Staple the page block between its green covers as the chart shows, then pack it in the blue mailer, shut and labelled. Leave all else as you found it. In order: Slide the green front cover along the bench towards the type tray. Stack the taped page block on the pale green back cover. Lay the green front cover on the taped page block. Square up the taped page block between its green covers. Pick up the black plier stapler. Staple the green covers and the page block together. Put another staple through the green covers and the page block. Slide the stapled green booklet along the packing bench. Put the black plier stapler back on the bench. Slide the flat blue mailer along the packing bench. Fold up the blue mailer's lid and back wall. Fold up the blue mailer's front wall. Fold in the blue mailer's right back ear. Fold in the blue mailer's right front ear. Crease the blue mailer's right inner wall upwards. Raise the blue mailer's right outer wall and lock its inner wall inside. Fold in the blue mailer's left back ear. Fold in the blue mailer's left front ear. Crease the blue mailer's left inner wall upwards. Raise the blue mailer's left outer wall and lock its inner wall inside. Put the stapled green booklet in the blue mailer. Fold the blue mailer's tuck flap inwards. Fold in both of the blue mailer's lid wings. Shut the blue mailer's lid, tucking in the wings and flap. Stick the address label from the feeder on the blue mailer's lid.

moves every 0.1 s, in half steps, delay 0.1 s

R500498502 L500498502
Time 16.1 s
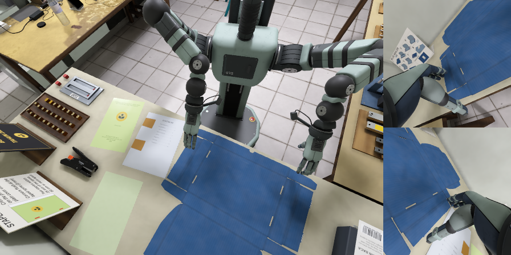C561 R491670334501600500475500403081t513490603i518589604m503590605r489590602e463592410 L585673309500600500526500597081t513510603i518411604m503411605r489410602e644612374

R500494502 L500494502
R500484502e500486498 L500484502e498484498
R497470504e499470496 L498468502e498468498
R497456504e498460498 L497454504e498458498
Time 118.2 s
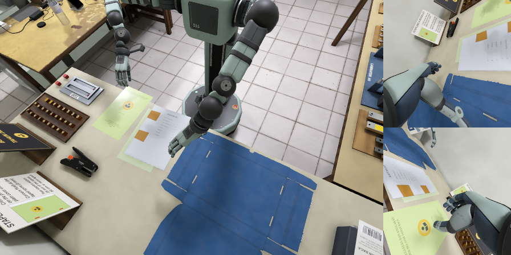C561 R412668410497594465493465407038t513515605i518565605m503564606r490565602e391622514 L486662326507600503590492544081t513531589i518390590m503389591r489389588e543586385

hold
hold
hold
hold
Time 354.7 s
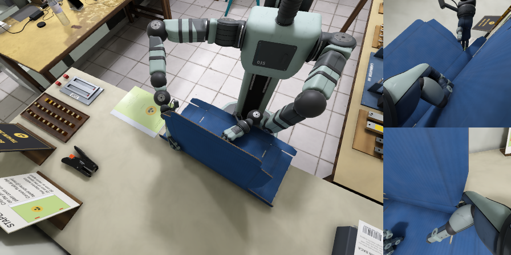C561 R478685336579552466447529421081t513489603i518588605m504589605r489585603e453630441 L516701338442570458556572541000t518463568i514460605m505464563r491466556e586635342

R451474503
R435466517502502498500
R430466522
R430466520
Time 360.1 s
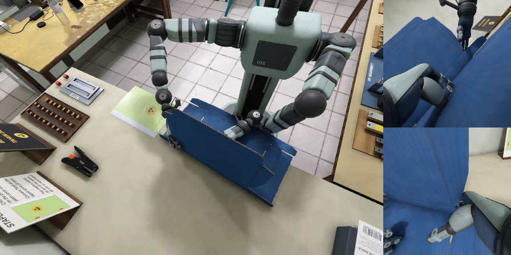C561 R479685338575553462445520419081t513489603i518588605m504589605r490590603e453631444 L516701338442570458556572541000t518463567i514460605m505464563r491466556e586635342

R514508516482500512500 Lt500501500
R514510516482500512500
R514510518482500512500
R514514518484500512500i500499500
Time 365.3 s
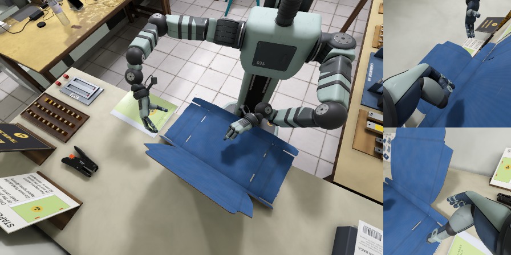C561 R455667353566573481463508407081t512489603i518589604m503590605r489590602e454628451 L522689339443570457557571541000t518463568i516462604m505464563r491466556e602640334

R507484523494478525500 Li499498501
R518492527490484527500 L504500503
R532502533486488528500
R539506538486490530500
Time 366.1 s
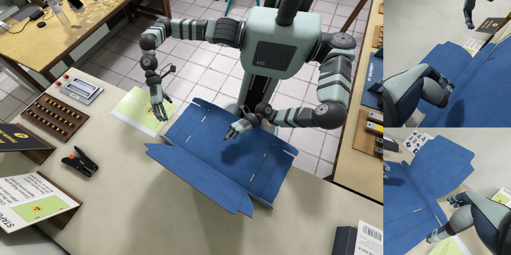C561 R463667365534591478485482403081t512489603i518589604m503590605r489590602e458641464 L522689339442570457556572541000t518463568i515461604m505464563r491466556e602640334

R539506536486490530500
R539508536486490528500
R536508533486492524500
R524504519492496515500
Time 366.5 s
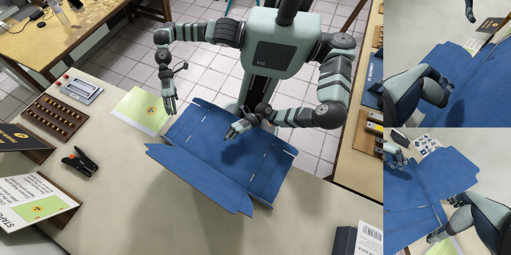C561 R470669372515594469497469405081t512489603i518589604m503590605r489590602e463653473 L523689339442570457556572541000t518463568i515461604m505464563r491466556e602640334

hold
hold
hold
hold
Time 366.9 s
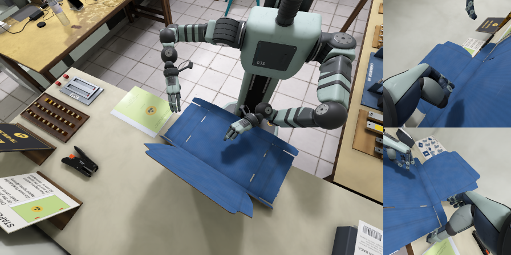C561 R473670374509594466501466406081t512489603i518589604m503590605r489590602e466656475 L523689339442570457556572541000t518463568i515461604m505464563r491466556e602640334

hold
R503496505500498500500 L503498505
R505496505 Le506504499
hold
hold
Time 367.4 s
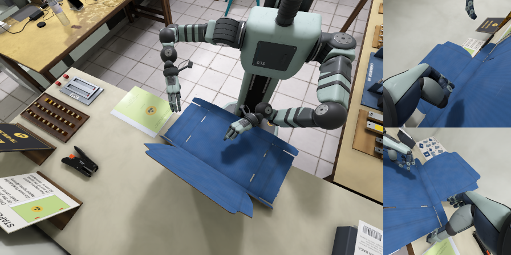C561 R473669375510594466502466406081t512489603i518589604m503590605r489590602e466656475 L523689339442570457557572541000t518463568i515461604m505464563r491466556e602641334

hold
B499500496
B496499484
B491498467
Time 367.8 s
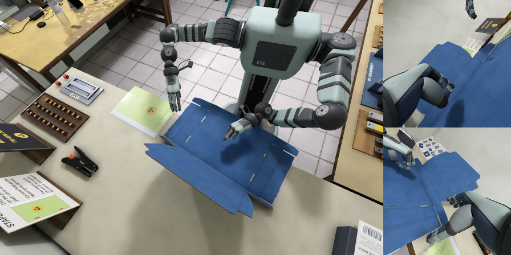C561 R473669376509594466501466406081t512489603i518589604m503590605r489590602e466656476 L522689340442570458557572540000t518463568i515461604m505464563r491466556e602641334

B487498451
B483498440
B482498434
B482498435
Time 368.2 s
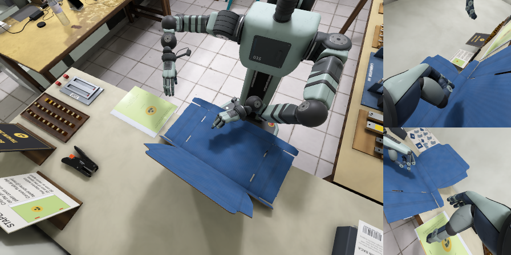C561 R466669400504594465486466407081t512489603i518589604m503590605r489590602e474657497 L509688357436570468562572531000t518463568i515461604m505464563r491466556e589641337

B484498441
B487498450
B491499465
B495499482
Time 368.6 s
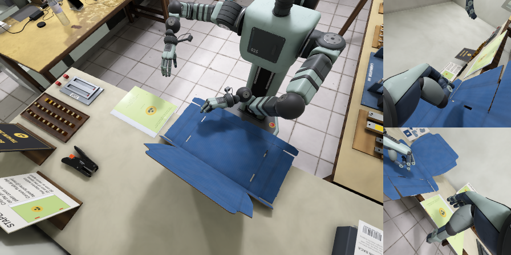C561 R463669426498594465471466411081t512489603i518589604m503590605r489590602e487656522 L498688376431570478567572520000t518463568i515461604m505464563r491466556e573641344

hold
hold
hold
hold
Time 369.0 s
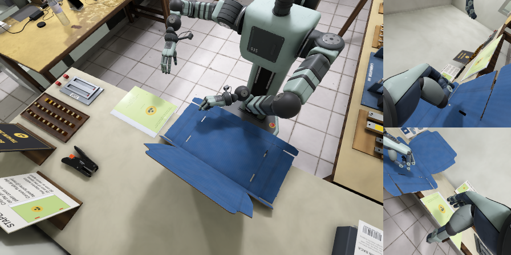C561 R462669429498594465470466411081t512489603i518589604m503590605r489590602e490656526 L497689378431570480567572519000t518463568i515461604m505464563r491466556e571641346

hold
hold
hold
hold
R502492500e500492500 L504492501e500492500
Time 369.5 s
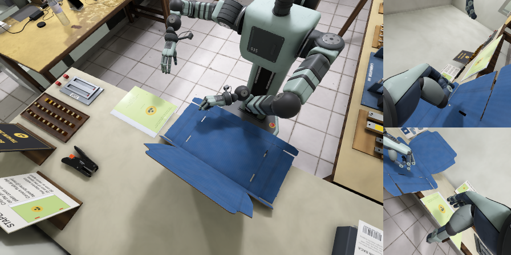C561 R463669429498594465470466411081t512489603i518589604m503590605r489590602e490656526 L497689378431570480567572519000t518463568i515461604m505464563r491466556e571641346

R504476501e500478500 L504476501e500478500
R504460501e498462500 L504462501e500462500
R504452501e496456499 L504454501e500454498
R502452500e496458497 L504454503e500454498
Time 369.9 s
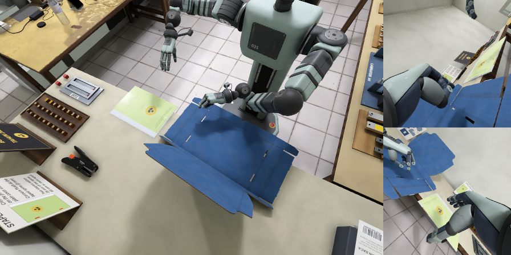C561 R463663429498594465470466411081t512489603i518589604m503590605r489590602e490652526 L497683378431569480567572519000t518463568i515461604m505464563r491466556e571636346

R502462500e500460500 L502460500e500462500
R502478500e504472501 L502476500e500476502
hold
hold
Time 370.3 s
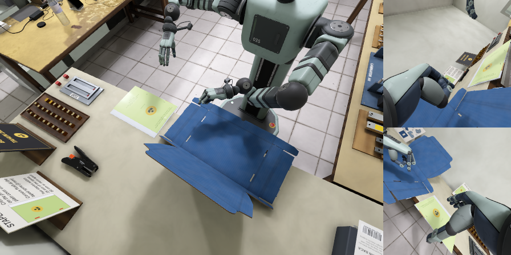C561 R463657429498594465470466411081t512489603i518589604m503590605r489590602e490644526 L497676378431570480567572519000t518463568i515461604m505464563r491466556e571628346

hold
L504498501
R504496501
hold
R505498497500498502500
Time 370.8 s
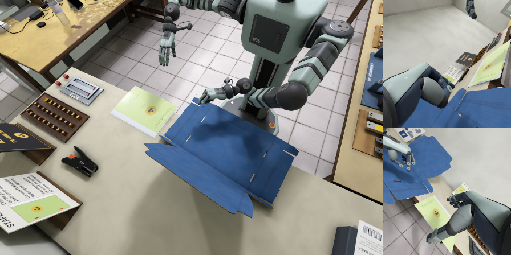C561 R462657429498594465470466411081t512489603i518589604m503590605r489590602e490644526 L497676378431569480567572519000t518463568i515461604m505464563r491466556e571629346

R505500493500496502500
R508502489499492504500e495482503
R510504485499488504500e493474503
R513506480499486506500e490474499
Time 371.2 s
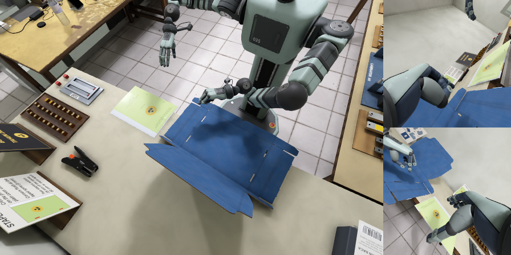C561 R463657428497593465473465410081t512489603i518589604m503590605r489590602e490643526 L497676378431570480567572519000t518463568i515461604m505464563r491466556e571629346

R516508474499484508500e488470498
R518512470499482508500e484466496
R523514467497478508500e483464494
R528518461495476507500e479466489
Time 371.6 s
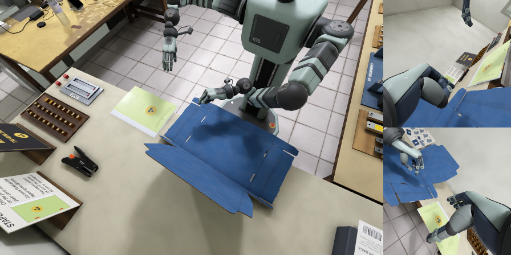C561 R466660422497593464486464408081t512489603i518589604m503590605r489590602e487636526 L497676378431569480567572519000t518463568i515461604m505464563r491466556e571629346

R532522460493474505500e476464484
R538526457491472505500e473462480
R545530456489472505500e471472474
R551532457487474504500e468478469
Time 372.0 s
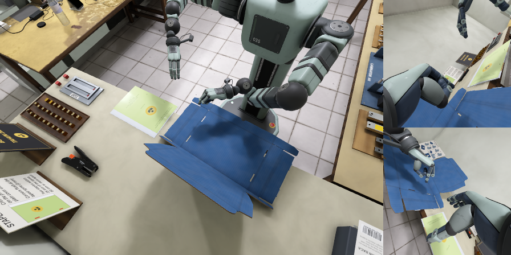C561 R472665413500591460506460409081t512490603i518589604m503590605r489590602e482628523 L497676378431570480567572519000t518463568i515461604m505464563r491466556e571629346

R554534459484474502500e469484463
R560538462482476499500e467490459
R562538464480478497500e466498455
R567540467478480495500e467506449
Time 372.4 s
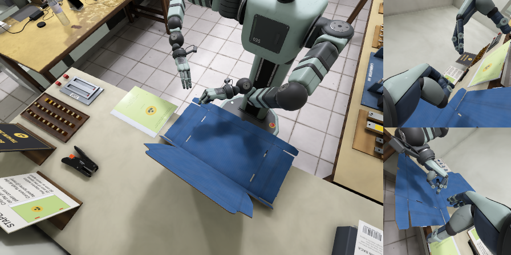C561 R483672404507587451523450416081t512490603i518589604m503590605r489590602e476625516 L497676378431570480567572519000t518463568i515461604m505464563r491466556e571629346

R566538473477486495500e472520452 Le500500500
R566534479477490493500e478530453
R564532487477494493500e482536455
R564532491475498490500e486546456
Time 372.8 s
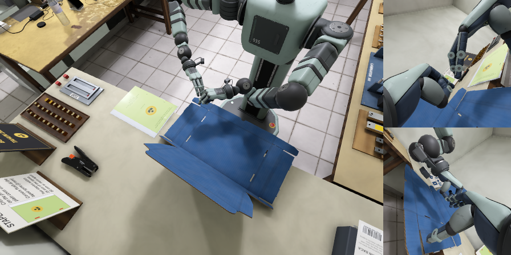C561 R497680397517577438530436429081t512490603i518589604m503590605r489590602e470628505 L497676378431570480567572519000t518463568i515461604m505464563r491466556e570629346

R559530496477502491500e493554461
R552526501479506491500e498554469
R548522505481510491500e504556472
R541520508483512492500e507554477
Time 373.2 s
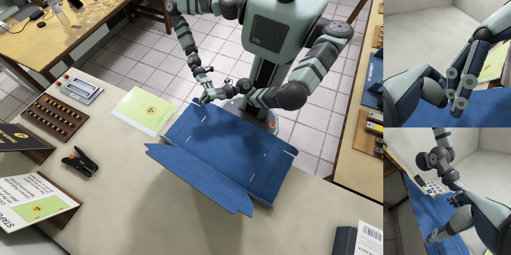C561 R510687395521564426525423441081t512490603i518589604m503590605r489590602e468639497 L497676378431570480567572519000t518463568i515461604m505464563r491466556e570629346

R537520511487514492500e512552484
R530518514489514492500
R526516516491514495500
R522514515494514497500
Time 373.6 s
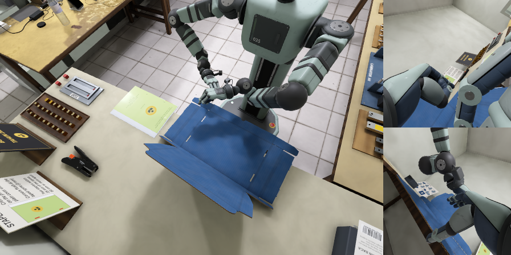C561 R517691397517554418514416447081t512490603i518589604m503590605r489590602e470650494 L497676378431569480567572519000t518463568i515461604m505464563r491466556e570628346

R518512515496514497500
R514508512496512497500
R511506510496508497500
R509504507498506498500
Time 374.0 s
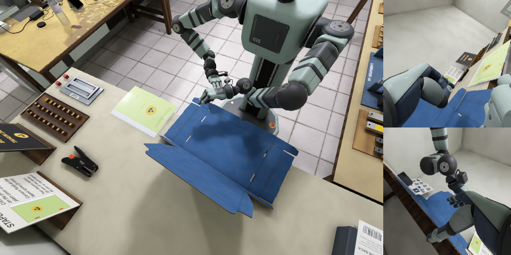C561 R520694400510550414506414450081t512490603i518589604m503590605r489590602e474658493 L497676378431570480567572519000t518463568i515461604m505464563r491466556e570629346

hold
hold
R502500500
hold
R511510495496500499500 L509502493500504498500
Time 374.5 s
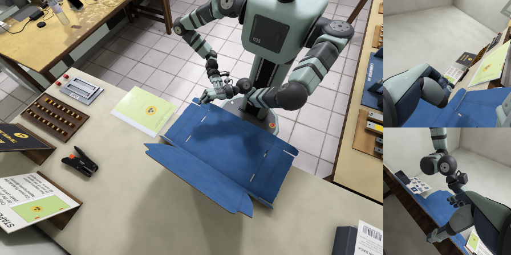C561 R521694401508550414505413450081t512490603i518589604m503590605r489590602e475659493 L497676378431570480567572519000t518463568i515461604m505464563r491466556e570629346

R533542482488498498500 L531512466500514488500
R553570467480498499500 L553522439499524478500
R564582461476498499500 L565528426502528474500
R566580461474498498500e601600460 L567530427504526472500
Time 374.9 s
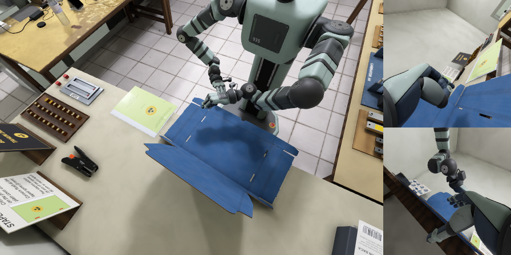C561 R526703397510542410504409458081t512490603i518589604m503590605r489590602e481670485 L502679372435575485574567511000t518463568i515461604m505464563r491466556e579617340

R564582463474498496500e626594479 L565528428502526472500
R549572465480498497500e625572485 L560526430502528472500
R517538466e570534488 L558526429502528472500
R489506466498500500500e514508486 L559528428500528474500
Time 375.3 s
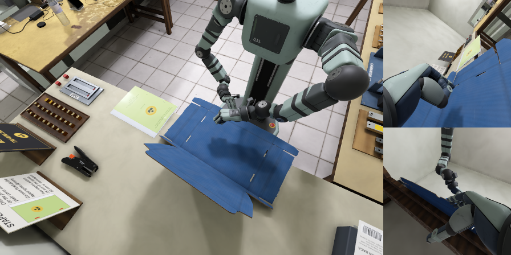C561 R540719389512525404503403475081t512490603i518589604m503590605r489590602e505690479 L516685356449586498586551496000t518463568i515461604m505464563r491466556e594601336

R474492466 L556528429500528474500
R476490470 L549526440501524476500
R486494484 L529526468
L511530493501504496500
